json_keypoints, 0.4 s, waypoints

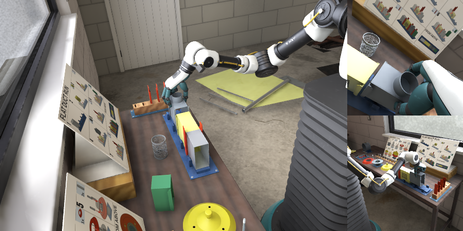R 514 -432 914, 0 3 -100, 100 -8 0, 48, tips 15 15 124, 24 78 125, 6 78 125, -10 43 56, -22 42 51. Base. Camera 809 524 1521, -23 -80 -56, -94 34 -10
{"arm": {"points": [514.0, -435.3, 1033.5, 480.4, -429.1, 913.5, 548.3, -434.9, 913.5], "thumb": [14.9, 15.2, 124.1], "index": [23.9, 78.3, 125.4], "middle": [6.4, 78.4, 125.2], "ring": [-10.1, 42.9, 56.0], "little": [-22.0, 41.5, 50.8]}, "base": [0.0, 0.0, 0.000]}

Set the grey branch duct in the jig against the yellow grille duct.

{"arm": {"points": [514.4, -429.8, 1014.3, 488.1, -423.9, 894.3, 541.7, -428.5, 894.4], "thumb": [15.9, 30.7, 122.3], "index": [22.6, 69.6, 124.4], "middle": [6.5, 69.8, 123.2], "ring": [-10.2, 43.1, 55.9], "little": [-21.5, 41.6, 51.0]}, "base": [0.2, 0.0, 0.000]}
